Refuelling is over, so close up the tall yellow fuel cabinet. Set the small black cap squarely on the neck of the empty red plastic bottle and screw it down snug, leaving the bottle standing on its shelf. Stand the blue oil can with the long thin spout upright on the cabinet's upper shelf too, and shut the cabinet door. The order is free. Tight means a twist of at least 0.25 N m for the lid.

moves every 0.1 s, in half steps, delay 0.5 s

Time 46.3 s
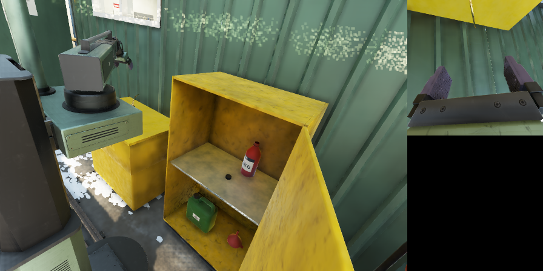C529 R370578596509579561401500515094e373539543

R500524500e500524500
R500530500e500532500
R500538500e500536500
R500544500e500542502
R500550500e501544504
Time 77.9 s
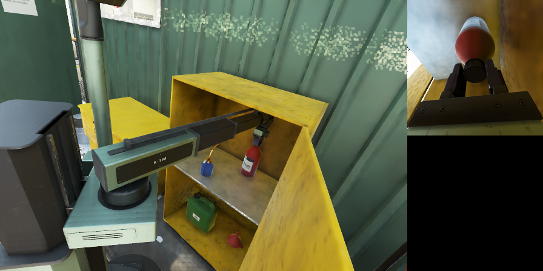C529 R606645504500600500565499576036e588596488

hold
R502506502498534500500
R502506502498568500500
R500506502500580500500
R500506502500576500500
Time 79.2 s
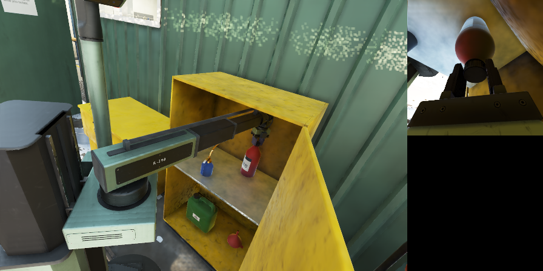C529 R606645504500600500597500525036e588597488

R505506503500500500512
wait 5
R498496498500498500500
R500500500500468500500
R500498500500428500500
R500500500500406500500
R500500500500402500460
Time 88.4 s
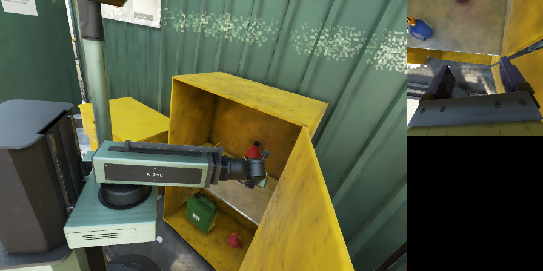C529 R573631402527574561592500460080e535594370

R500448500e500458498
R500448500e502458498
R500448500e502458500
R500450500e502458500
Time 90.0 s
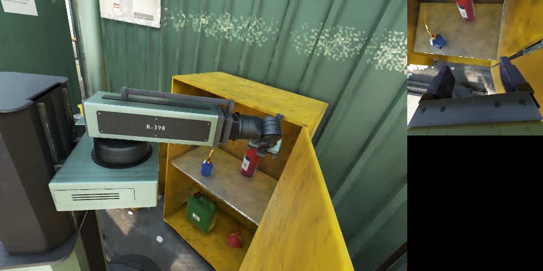C529 R573591402528573562592500460080e535554369

R500450500e502458500
R500448500e500458498
R500448500e500458498
R500450500e502458500
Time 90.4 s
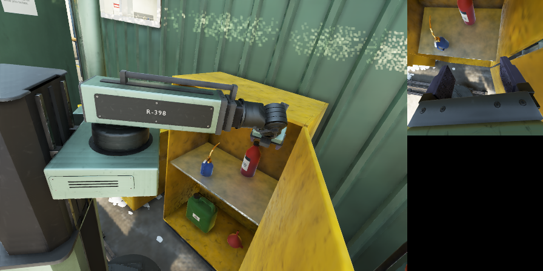C529 R573581402528573562592500460080e535544369

R500450500e502458500
R500454500e502458502
R500460500e503458504
R500468500e503464504
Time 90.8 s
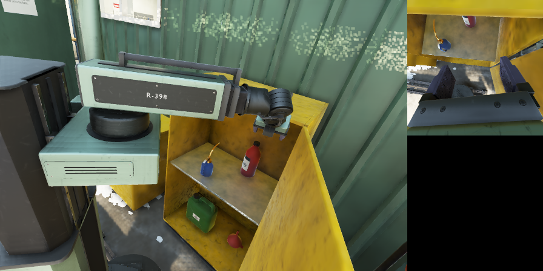C529 R573571402528573562592500460080e535534369

R500478500e502478502
R500488500e502488500
hold
hold
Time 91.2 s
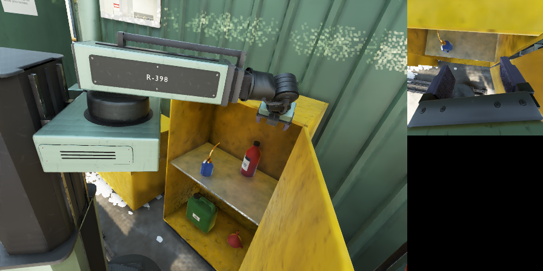C529 R573562402527574562592500460080e535524370

hold
B498502500
B493508499
B487516498
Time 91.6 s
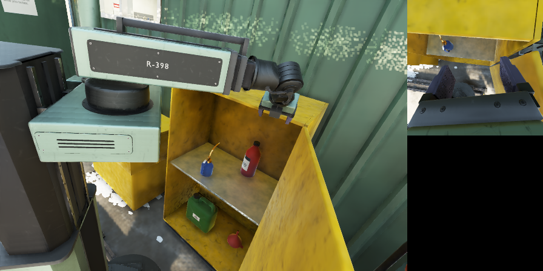C529 R573557402527574561592500460080e535521370

B481523498
R498500502 B475529497
B470535496
B466541496
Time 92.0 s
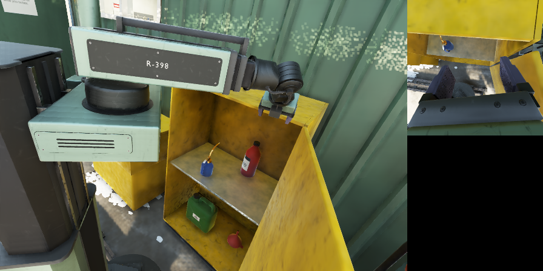C529 R572558403527574561592500460080e534521371

B462545496
B460547495
B458549495
B456550495
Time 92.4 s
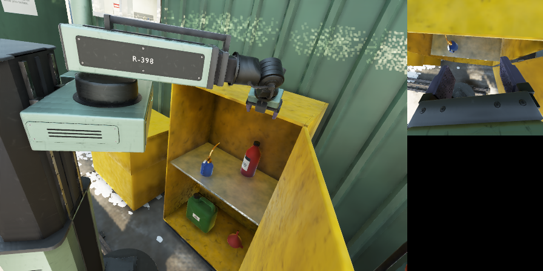C529 R560558412528574561591500459080e521521380

B456551495
B457549495
B458547495
B461544495
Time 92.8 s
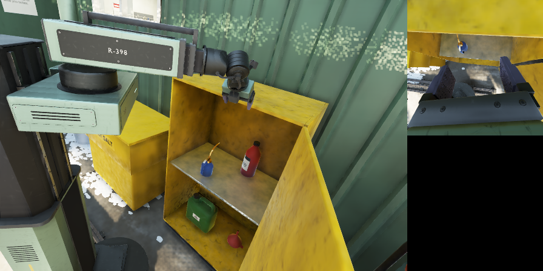C529 R539558427529574560591500458080e500521396

B464540496
B468535497
B473529497
B479523497
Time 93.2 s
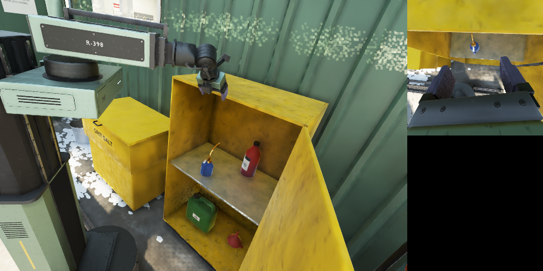C529 R516557444530574560590500456080e477521413

B485517498
B491510499
hold
hold
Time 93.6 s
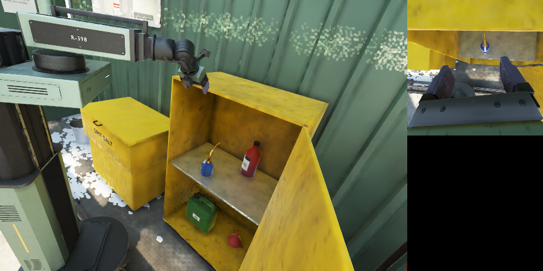C529 R499557456530574560589500455080e460521425

hold
hold
hold
hold
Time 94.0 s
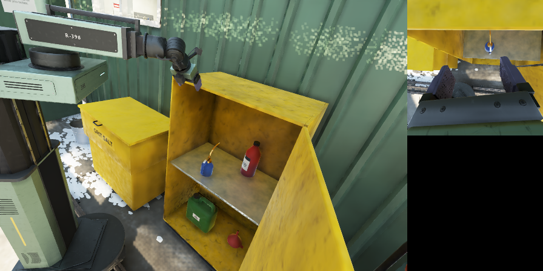C529 R494557459531574559589500455080e455521429

R523498491502506500460
R547496480502512498460
R576494464503518495460
R598492449505524495500
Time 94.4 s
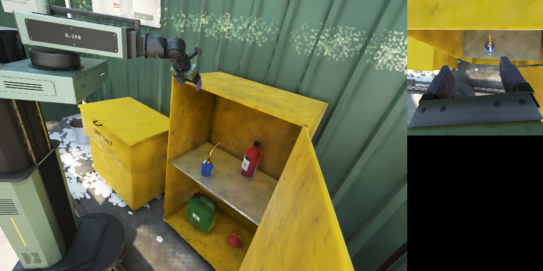C529 R495557459530574559589500455080e455521429

R608490439505530493460
R612490430504532491460
R609490425502530491460
R608490419503530493500
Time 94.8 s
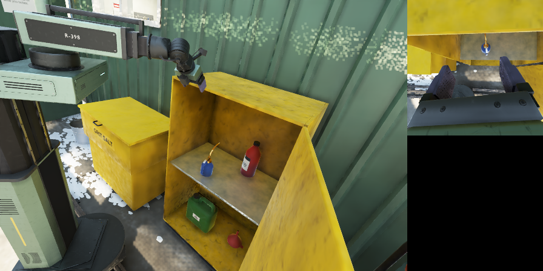C529 R505557455537573558585499448065e462521426

R602490412502530491500
R597490407502530491500
R593490404500530492500
R590492400500530492500
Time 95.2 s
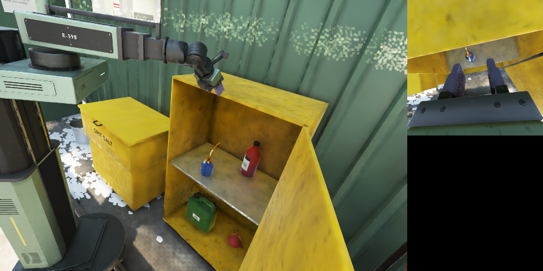C529 R529555440552568551571497430040e478521417

R583492395498530492500
R578492390498528492500
R573492387498528492500
R568494382497528495500
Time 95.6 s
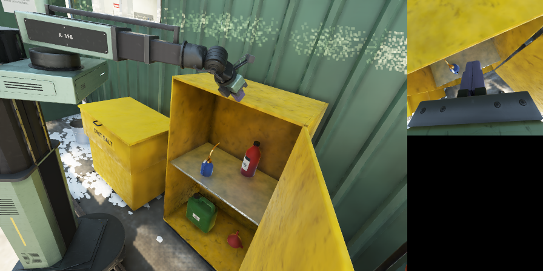C529 R551553420566564539554495416000e494521405

R559496380495528497500
R553498377495528497500
R546500374494528499500
R539502372494526501500
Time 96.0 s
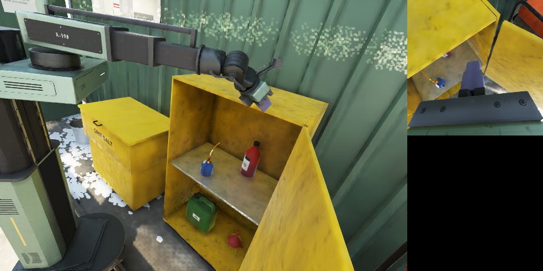C529 R568551396576561524535493407000e507521391

R533506369493526504500
R524510369493526507500
R514512367494526509500
R505516366495526513500
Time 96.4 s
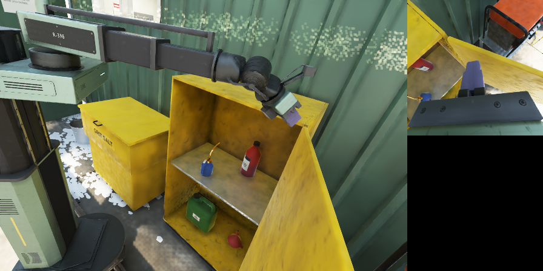C529 R580551369580560506515489402000e518521374

R498520368495524517500
R488522370498524519500
R478526370500524522500
R470526373501524524500
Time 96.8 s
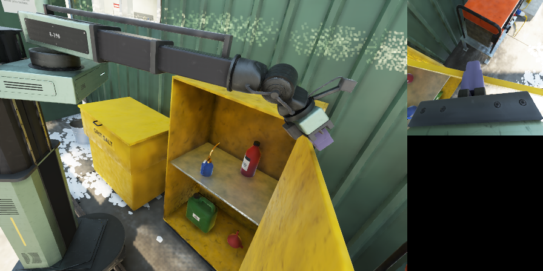C529 R586552340576564488497485401000e526521356

R469524390503520524500
R469522410504518522500
R472516430504514518500
R478510451502510512500
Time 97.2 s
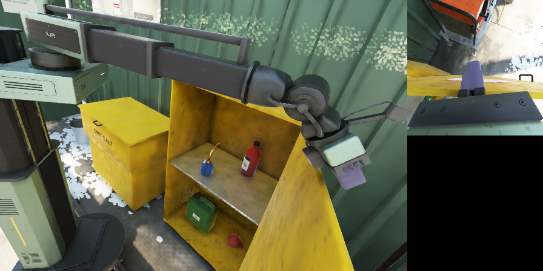C529 R583557311563574475482483403000e531521335

R487506474
R496502493501502504500
R500500500500500502500
hold
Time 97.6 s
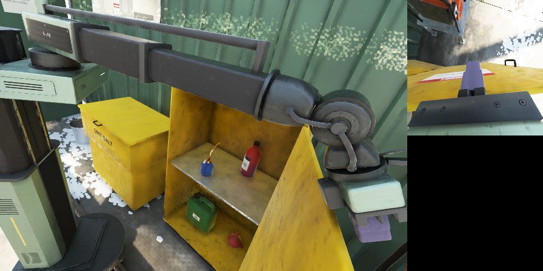C529 R577562290547583470472482406000e534521319

R498500500
R487500505
R473500508500502500500
R462500506
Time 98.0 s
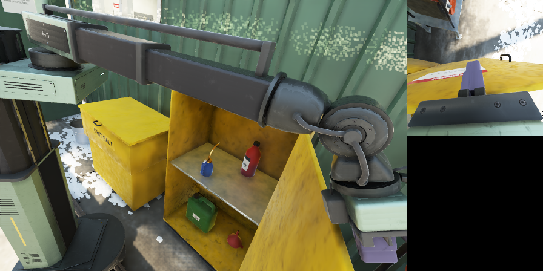C529 R575562287544585470470482406000e534521316

R456500505500502500500
R442500504500504500500
R429500504500504500500
R418500507500504500500
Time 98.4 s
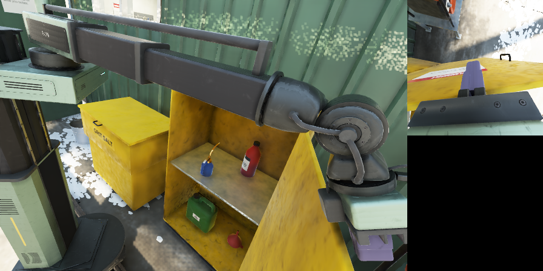C529 R572562287544585469470482406000e531521317

R406500511500506500500
R397500517500506500500
R390500522500506500500
R390500533500506500500
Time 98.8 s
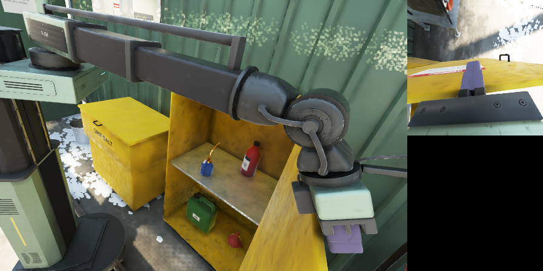C529 R561562289543585468467482407000e520521319

R392502540500506500500
R399502553
R408500568
R421500581500498502500
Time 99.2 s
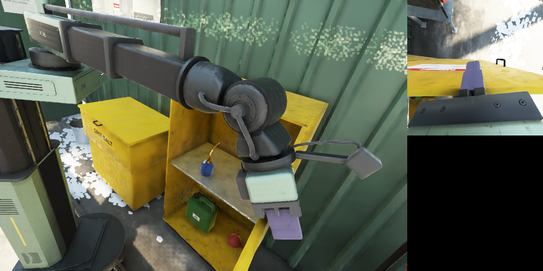C529 R538562293542584467463482409000e499521325

R433500593500496502500
R449500602500492500500
R461500610500490500500
R472500612500488502500
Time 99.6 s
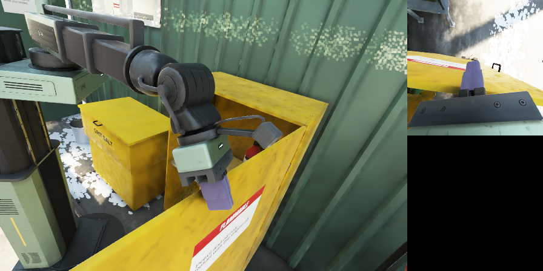C529 R516562304541584465461482410000e477521338

R479500617500484502500
R487500617500482500500
R493502618502482500500
R502502618502480500500
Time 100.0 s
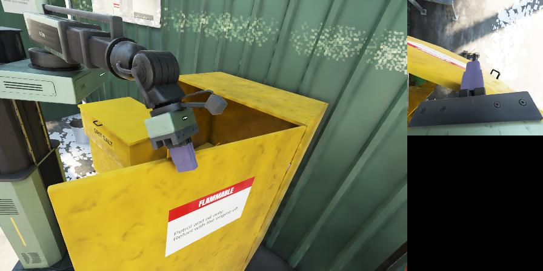C529 R503562327543584467465482408000e463521358

R507500617500478500500
R511500616500476500500
R516500617502474500500
R522502618502474500500
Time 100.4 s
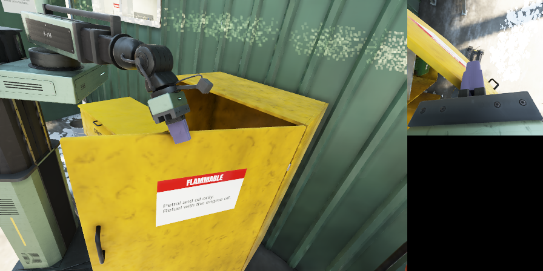C529 R500562353546585473477481404000e456521379

R524500618500474500500
R526500617500474500500
R525500615502474500500
R522502618502474500500
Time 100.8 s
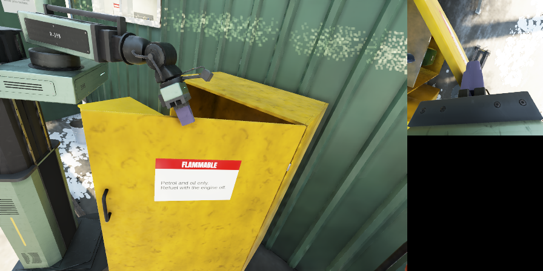C529 R502562379550585481495481402000e454521396

R514502620500474500500
R505502617500474500500
R500500612502474500500
R502500602502478500500
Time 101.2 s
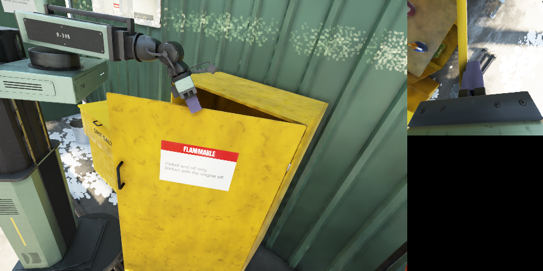C529 R507562404553585492514481403000e457521413

R508500590500480500500
R510500578500482500500
R511500563502486500500
R512500549502490500500
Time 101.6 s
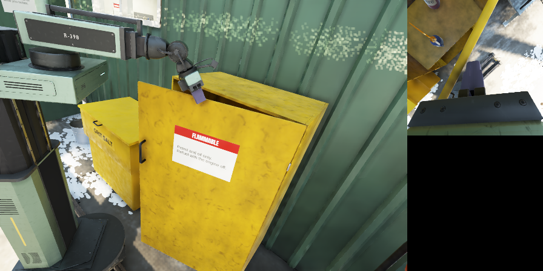C529 R509562431553585502533481407000e458521428

R512500538502492500500
R510500531500494500500
R509500523500494500500
R505500513
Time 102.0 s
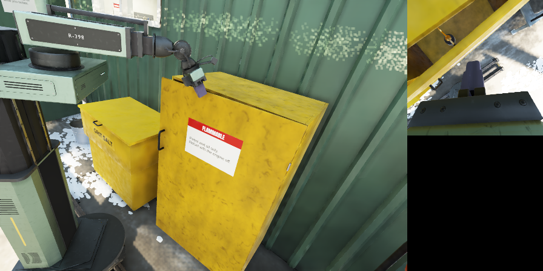C529 R510562448552585508545481412000e460521440

hold
hold
hold
hold
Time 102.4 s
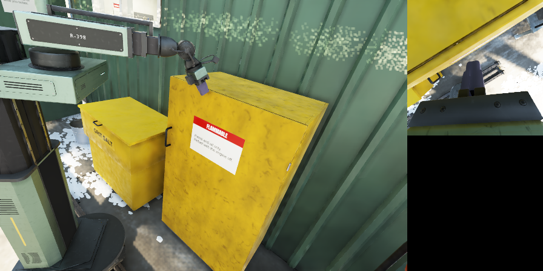C529 R512562456552585511549481415000e463521444

hold
R502500498
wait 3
R502498479502504498500
R505496452501510496540
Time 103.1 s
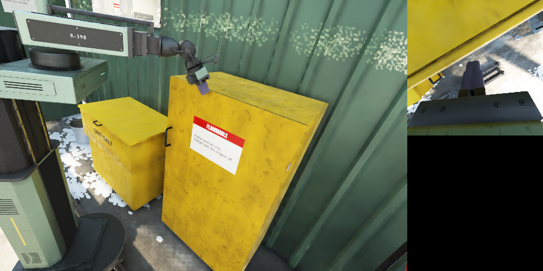C529 R513562456552585512549482415000e463521445

R503492424500516492540
R501490406502520487540
R498488398502522487540
R494488399500522488540
R494488420500518490540
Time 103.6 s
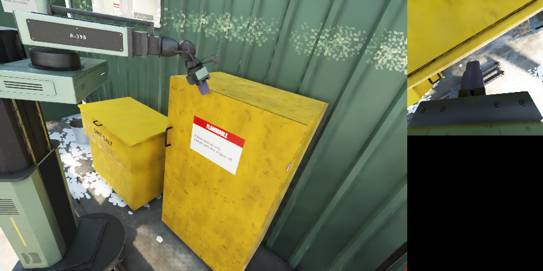C529 R513562452553584511547482414000e463521441

R492492442499512494540
R496496470499506496540
R500498492500504498540
hold
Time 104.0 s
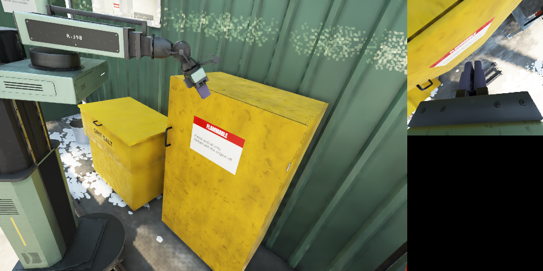C529 R513560432561579504532479408017e458521427

R500500500
hold
hold
hold
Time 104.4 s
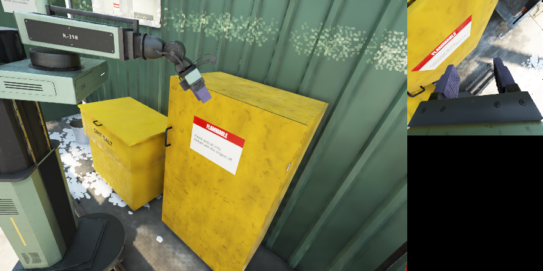C529 R512559422565576499524478405075e456521423

hold
hold
hold
hold
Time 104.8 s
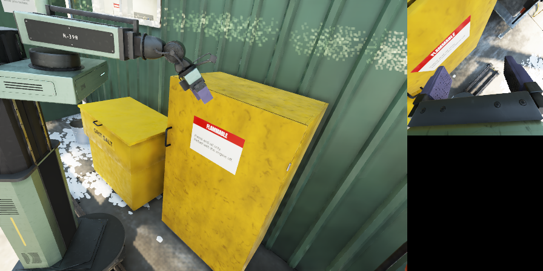C529 R512559421565576498524478405093e455521423

hold
hold
hold
hold
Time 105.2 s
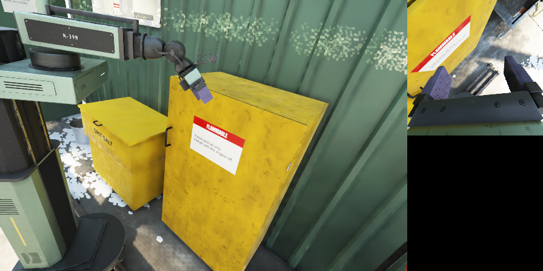C529 R512559421565576498524478405093e455521423

hold
hold
hold
hold
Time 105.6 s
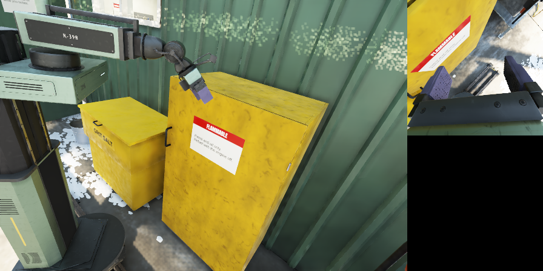C529 R512559422565576498524478405093e455521423

done
